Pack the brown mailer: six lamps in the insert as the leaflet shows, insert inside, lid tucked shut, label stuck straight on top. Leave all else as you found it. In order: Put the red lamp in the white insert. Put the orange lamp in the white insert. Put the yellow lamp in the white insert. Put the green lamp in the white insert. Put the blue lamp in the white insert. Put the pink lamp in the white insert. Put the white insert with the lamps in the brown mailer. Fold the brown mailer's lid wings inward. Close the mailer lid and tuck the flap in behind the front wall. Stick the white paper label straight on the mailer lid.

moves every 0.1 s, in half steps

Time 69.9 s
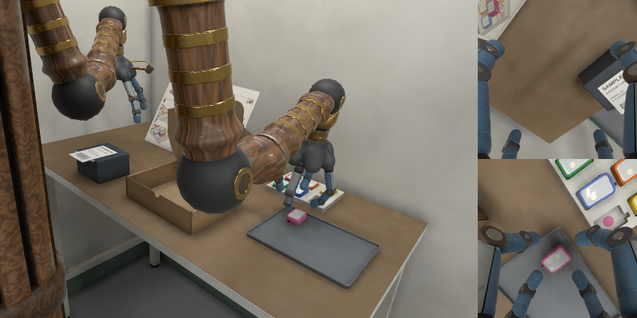C523 R550611468495598518585514449078t500451679i549500679m500549679r451500679e496556369 L404588546500600500579500439196t500610679i610500679m500390679r390500679e416552449

R505500498503554497500
R505498498503554497500
R505498496503554497500
R505500498505554498500
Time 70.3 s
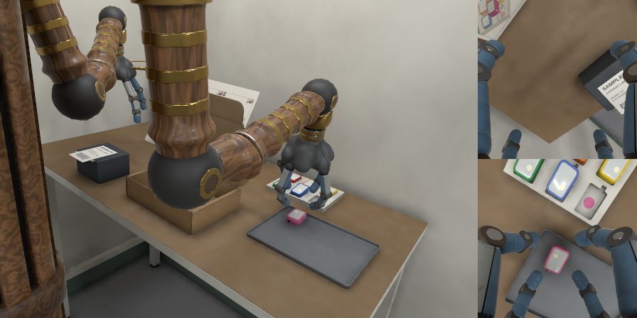C523 R551611468505598520557514419078t500451679i549500679m500549679r451500679e484557373 L404588546500600500579500439196t500610679i610500679m500390679r390500679e416552449

R505500498507550497500
R507498497505546498500
R505498498504534498500e476498511
R504498498504520498500
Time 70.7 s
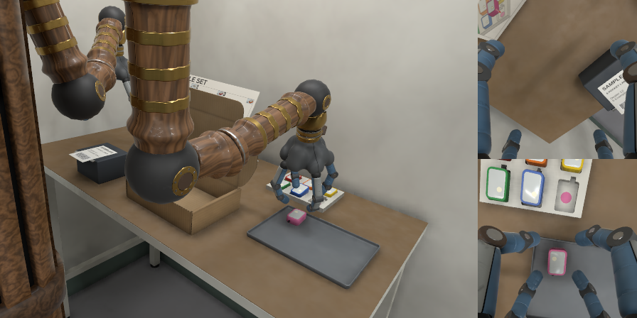C523 R553611468512597521529517406078t500451679i549500679m500549679r451500679e476557375 L404588546500600500579500439196t500610679i610500679m500390679r390500679e416552449

R501500497502510499500
hold
hold
R499498498
hold
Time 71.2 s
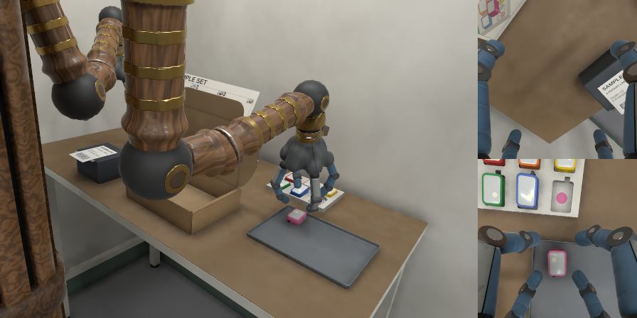C523 R554611468514597522522518404078t500451679i549500679m500549679r451500679e474557376 L404588546500600500579500439196t500610679i610500679m500390679r390500679e416552449

R498506496
R498518496
R497528497
R497532497
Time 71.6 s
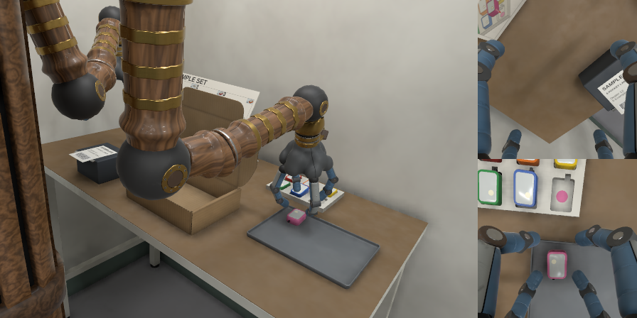C523 R553615468513597521522518404078t500451679i549500679m500549679r451500679e473557376 L404588546500600500579500439196t500610679i610500679m500390679r390500679e416552449

R497530497
R497524497
R497516499
R499510498
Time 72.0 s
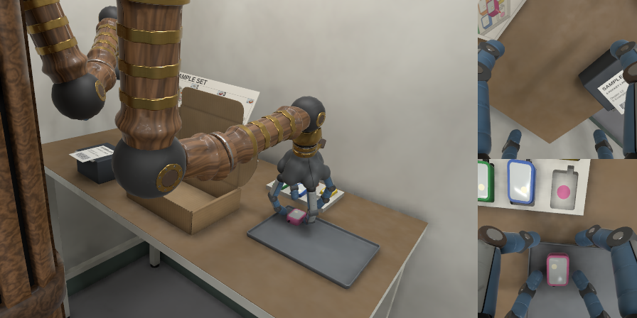C523 R553621468513597522523518404078t500451679i549500679m500549679r451500679e472557377 L404588546500600500579500439196t500610679i610500679m500390679r390500679e416552449

R498504496
hold
R499498498
Rt500503500i498500500m500498500r503500500
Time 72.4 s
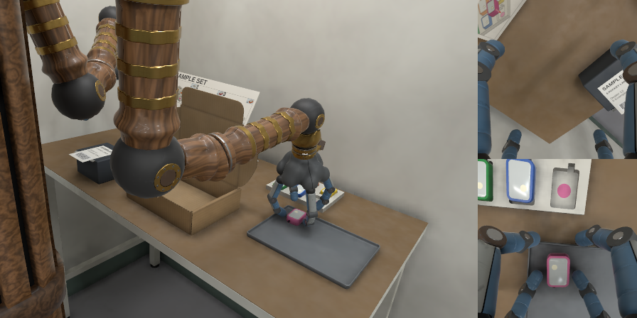C523 R553621467514597522523518404078t500451679i549500679m500549679r451500679e471557377 L404588546500600500579500439196t500610679i610500679m500390679r390500679e416552449

Rt500508500i492500500m500492500r508500500
Rt500511500i489500500m500489500r512500500
Rt500501500i499500500m500499500r501500500
Rt500504498i494500498m500494498r506500498
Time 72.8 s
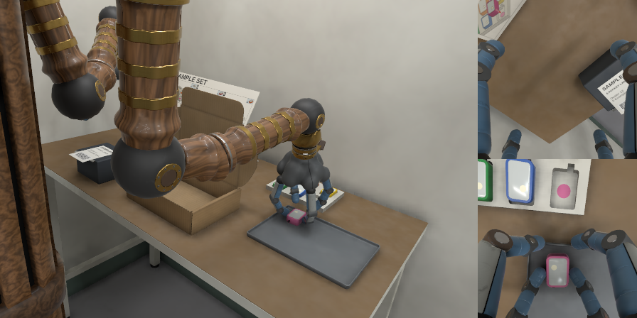C523 R553621468514597522523518404063t500459679i542500679m500542679r459500679e471557377 L404588546500600500579500439196t500610679i610500679m500390679r390500679e416552449

Rt500502500i498500500m500498500r503500500
Rm500496500
R499500498t500502501i498500501m500502501r498500501
Rt500500499i499500500m499499500r502500500
Rt500503498i495500498m499494498r506501497
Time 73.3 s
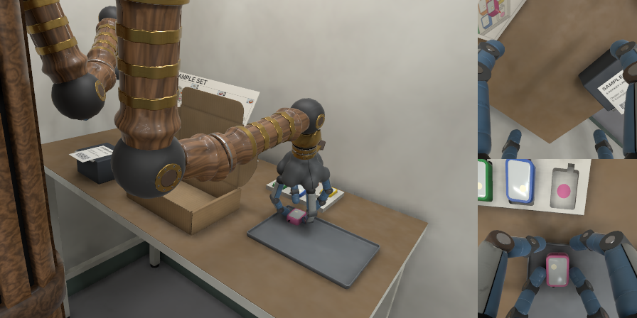C523 R553621468514597521523518404058t500463679i539500679m501540679r461500679e471557377 L404588546500600500579500439196t500610679i610500679m500390679r390500679e416552449

R499496498t500506497i491500496m499489496r512500495
R499484498i491500496m500489496
R499472498t500504499i493500498r510502497
R498468496i497500499r508503498
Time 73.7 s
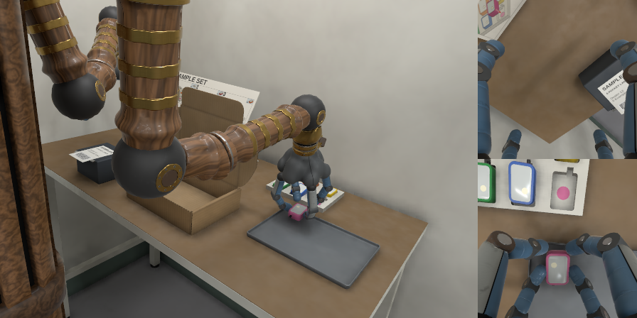C523 R553618468514597522523518404047t500468676i530500675m504535677r467496676e472557377 L404588546500600500579500439196t500610679i610500679m500390679r390500679e416552449

R499470498
R499482498
Rt500494503i508500504m495503502r495505502
Rr494506503
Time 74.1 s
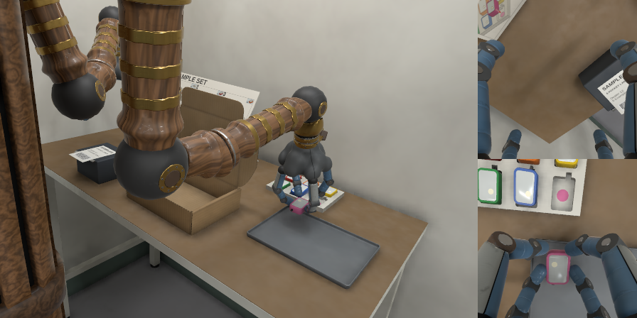C523 R553614468514597522523518404048t500468676i530500675m504535677r467496677e472557376 L404588546500600500579500439196t500610679i610500679m500390679r390500679e416552449

Rm494503502r494506502
Rm496500501r497504501
hold
Rm498498500r501502500
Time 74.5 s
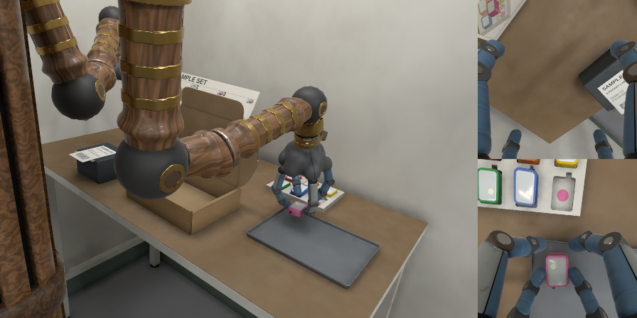C523 R553615468514597522523518404057t500463679i536500678m499540680r459501680e473557376 L404588546500600500579500439196t500610679i610500679m500390679r390500679e416552449

Rm498497499r503501499
R499498498499496498500m499496499
R503496501497488499500r504500498
R504494505495478498500m499496498r505500498
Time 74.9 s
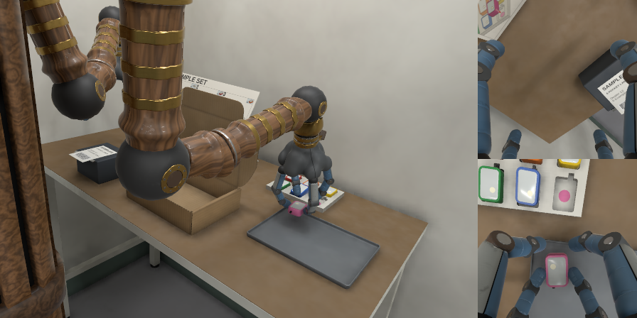C523 R553614468514597521525517405056t500463679i536500678m499539680r459501680e475557376 L404588546500600500579500439196t500610679i610500679m500390679r390500679e416552449

R508494507489464496500m499496498r505501498
R509494509488452497500m499496498r505501498
R510494509486444498500r505502499
R510494509487442499500m499496499r505502499e617484476
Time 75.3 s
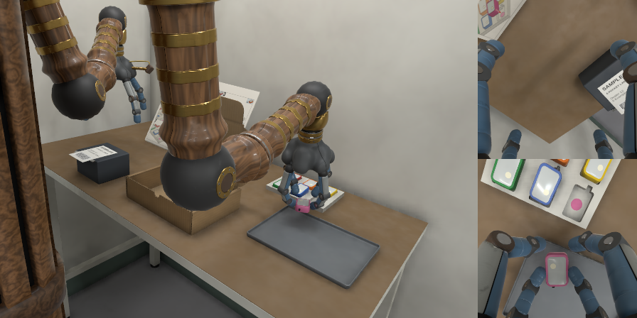C523 R555613470510598516558507419055t500463679i536500678m500537679r462499679e494556371 L405588546500600500579500439196t500610679i610500679m500390679r390500679e416552449

R510494509487442499500r505502499e612478485
R509494509489440500500r505502499e602474494
R507494510490440502500r505502499e594472500
R509494509490442502500e588470506
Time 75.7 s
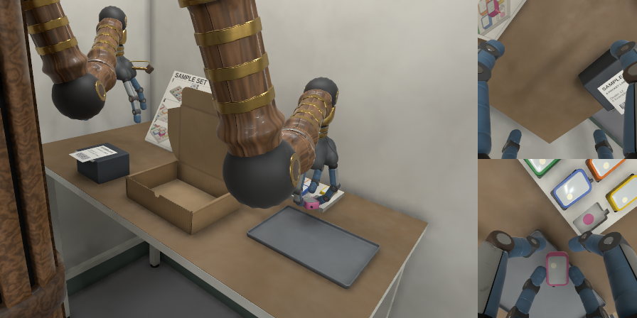C523 R557613472505599509588500452055t500463679i536500678m501537679r463499679e515551369 L405588546500600500579500439196t500610679i610500679m500390679r390500679e416552449

R509494511490440502500m497496498r505503498e583466513
R509494509491440504500e577464516
R509496509492442506500
R509496509492442506500
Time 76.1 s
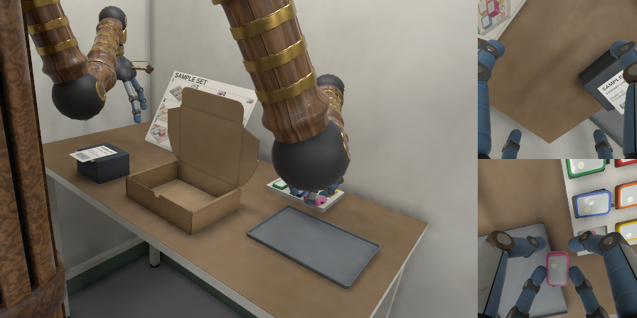C523 R559612475501600503600500496055t500463679i536500678m501537679r464499679e531544372 L405588546500600500579500439196t500610679i610500679m500390679r390500679e416552449

R509496509493442508500m496495498
R509496509494442507500e558460527
R509498509495442509500r504504498e554460528
R509498509495442509500e548462533
